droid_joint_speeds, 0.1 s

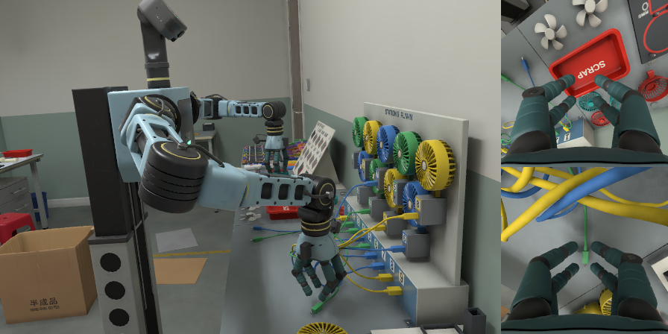R joints 55 70 -77 109 73 -72 80, 421 -312 846, 3 3 -100, 76 -65 0, 17, tips 19 -16 132, 19 17 131, -19 17 131, -19 -16 131. L joints 63 82 -67 125 84 -88 -76, 377 320 964, 0 0 -100, 48 88 0, 26, tips 18 21 131, 19 -21 131, -19 -21 131, -19 21 131. Torso joints 728. Base. Camera 304 -1063 1288, -2 98 -22, 100 0 -7

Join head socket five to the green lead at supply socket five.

[0.07, -0.38, -0.05, -0.30, -0.12, -0.27, 0.17, 0.85, 0.000, 0.000, 0.000, 0.000, 0.000, 0.000, 0.000, 0.000, 0.000, 0.000, 0.000, 0.000, 0.00, -0.01, 0.00, -0.01, 0.00, 0.00, -0.01, 0.77, 0.000, 0.000, 0.000, 0.000, 0.000, 0.000, 0.000, 0.000, 0.000, 0.000, 0.000, 0.000, 0.000, 0.000, 0.000, 0.00]
